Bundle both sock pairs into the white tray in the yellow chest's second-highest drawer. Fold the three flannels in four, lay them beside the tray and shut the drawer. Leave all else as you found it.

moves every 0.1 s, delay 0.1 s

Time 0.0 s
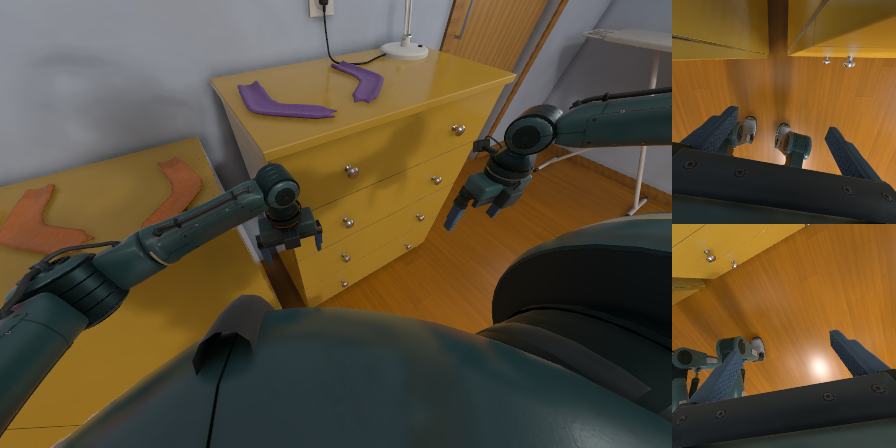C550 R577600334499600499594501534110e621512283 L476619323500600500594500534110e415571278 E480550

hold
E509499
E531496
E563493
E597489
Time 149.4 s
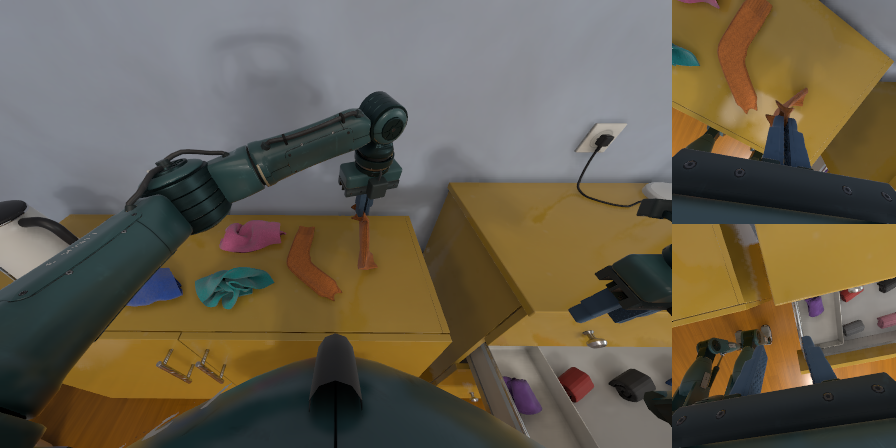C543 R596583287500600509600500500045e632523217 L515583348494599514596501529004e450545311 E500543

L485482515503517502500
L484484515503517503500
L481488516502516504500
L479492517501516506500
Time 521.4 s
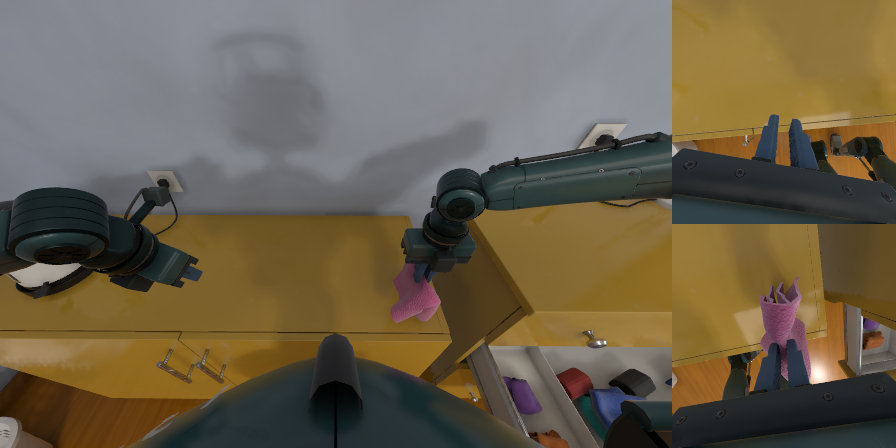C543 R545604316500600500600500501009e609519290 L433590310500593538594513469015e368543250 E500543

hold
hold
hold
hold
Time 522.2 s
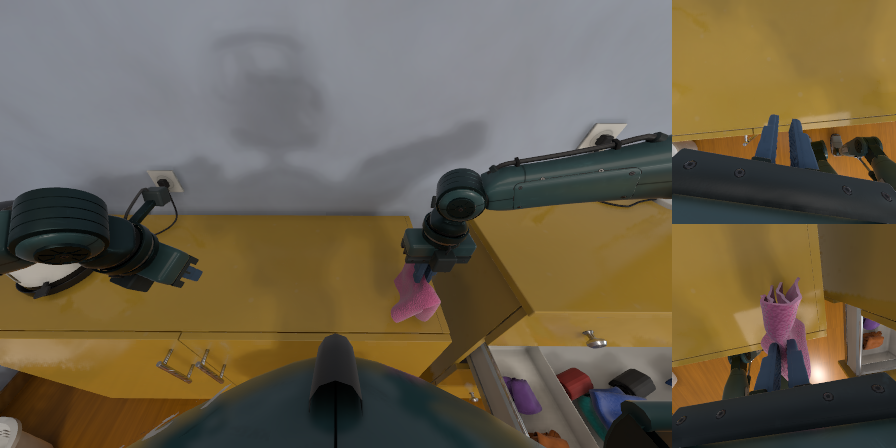C543 R545604316500600500600500501009e609519290 L433590310500593538594513469015e368543250 E500543

hold
hold
hold
hold
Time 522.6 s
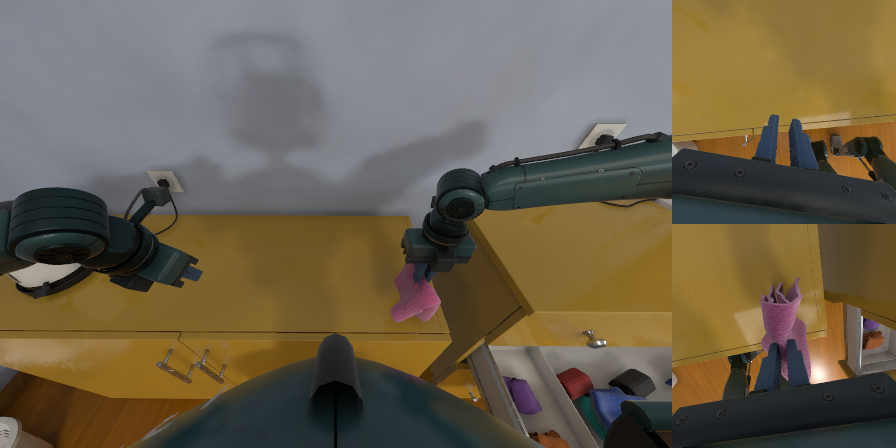C543 R545604316500600500600500501009e609519290 L433590310500593538594513469015e368543250 E500543

hold
hold
hold
R515502485e519510485
R529503470e536517468
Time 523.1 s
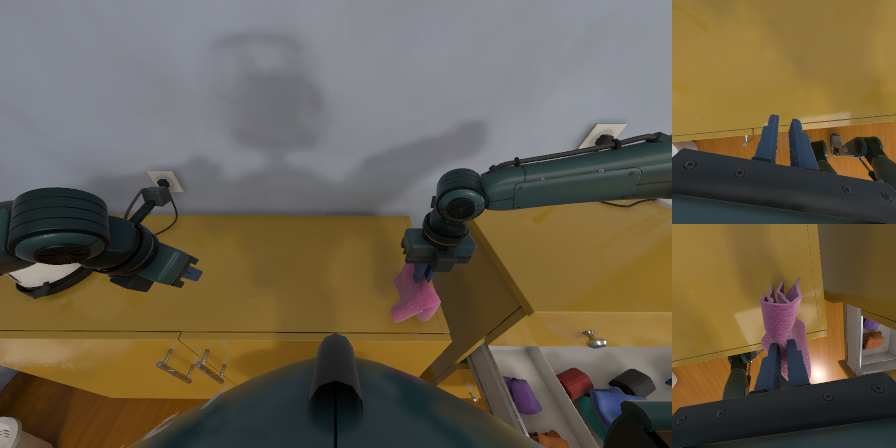C543 R546604316500600500600500501009e609519290 L433590310500593538594512469015e368543250 E500543

R536504462501501500500e541522457
R535505463e536523454
R533507465e533525450
R533509467e526527448
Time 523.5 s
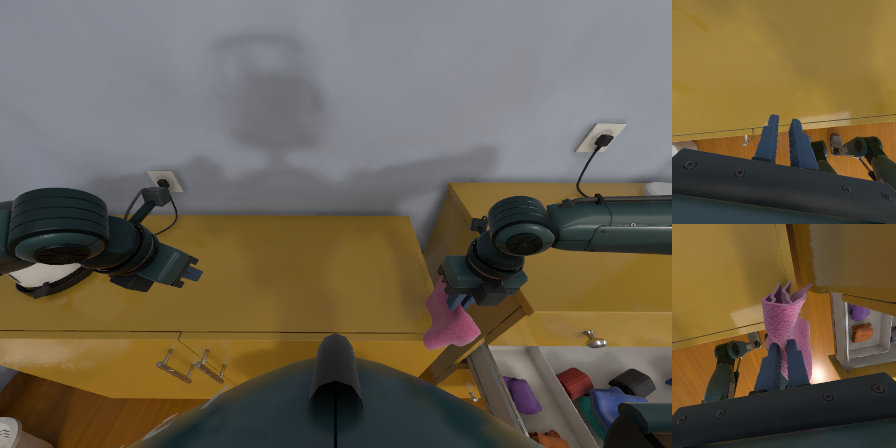C543 R561606301500600501600500501009e625528273 L433590310500593538594512469015e368543250 E500543

R531512470e521525448
R529515474e515523452
R526518479
R525520481
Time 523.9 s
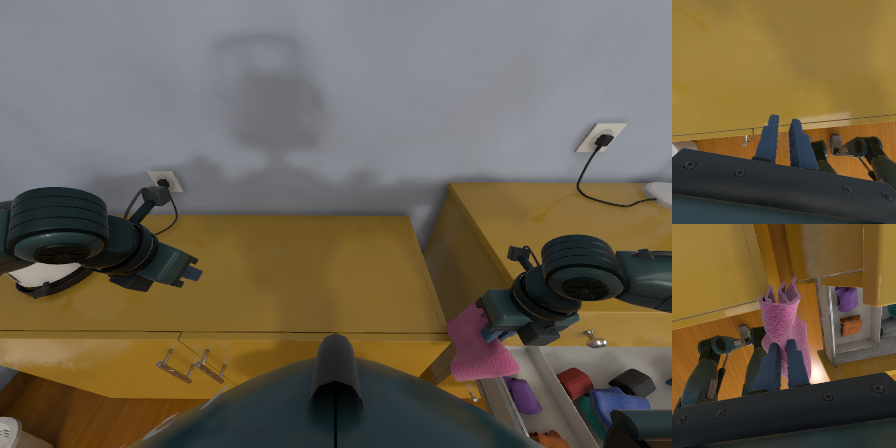C543 R573611289500600500600500501009e634538251 L433590310500593538594512469015e368543250 E500543

R526520481
R527519481500500499500
R529517480500500498500e498504458
R532515479500500497500e495500458
